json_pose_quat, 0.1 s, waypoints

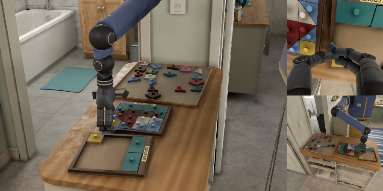R 788 -1 57, 0 0 -100, -5 100 0, 1, tips 0 -14 159, 15 10 160, -15 10 160. Base. Camera 439 1244 777, 15 -90 -42, -99 -16 -2
{"arm": {"position": [0.788, -0.001, 0.057], "rotation": [0.001, 0.025, -1.000, 0.001], "gripper": 0.001, "thumb": [0.000, -0.014, 0.159], "index": [0.015, 0.010, 0.160], "middle": [-0.015, 0.010, 0.160]}, "base": [0.000, 0.000, 0.000]}

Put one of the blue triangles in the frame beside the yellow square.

{"arm": {"position": [0.787, 0.006, 0.051], "rotation": [-0.001, 0.012, -1.000, -0.001], "gripper": 0.000, "thumb": [0.000, -0.012, 0.158], "index": [0.015, 0.009, 0.159], "middle": [-0.015, 0.008, 0.159]}}
